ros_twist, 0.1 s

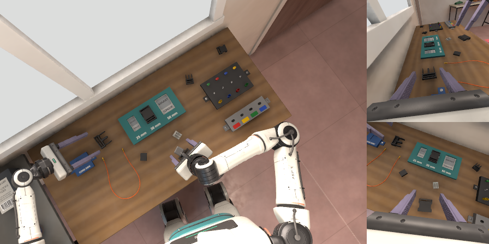R 407 -27 869, 38 18 -91, 44 -90 0, 78. L 551 305 840, 24 -79 -57, -96 -28 -1, 78. Base. Camera 356 -19 1902, 14 -5 -99, -34 -94 0

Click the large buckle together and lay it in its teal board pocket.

right_twist: {linear: {x: -0.065, y: -0.029, z: -0.059}, angular: {x: -0.09, y: 0.18, z: 0.11}}
right_gripper: {position: 0.078}
left_twist: {linear: {x: 0.002, y: -0.006, z: -0.012}, angular: {x: 0.00, y: 0.00, z: 0.00}}
left_gripper: {position: 0.078}
cmd_vel: {linear: {x: 0.000, y: 0.000}, angular: {z: 0.00}}
